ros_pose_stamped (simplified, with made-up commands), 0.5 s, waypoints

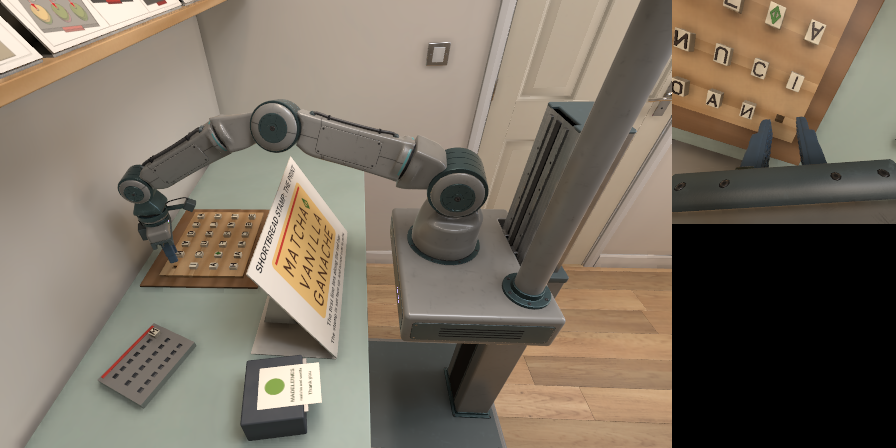R 753 -18 71, 0 -2 -100, -44 90 -2, 26. Base. Camera 265 620 710, 6 -77 -64, -100 -5 -3
pose: {position: {x: 0.7533, y: -0.0183, z: 0.0714}, orientation: {x: 0.225, y: -0.974, z: 0.012, w: 0.000}}
gripper: {position: 0.0259}
base: {forward: 0.0000, left: 0.0000, turn_left: 0.000}

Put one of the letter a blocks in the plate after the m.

pose: {position: {x: 0.7668, y: -0.1024, z: 0.0595}, orientation: {x: 0.669, y: -0.743, z: 0.016, w: -0.012}}
base: {forward: 0.0002, left: 0.0000, turn_left: 0.000}
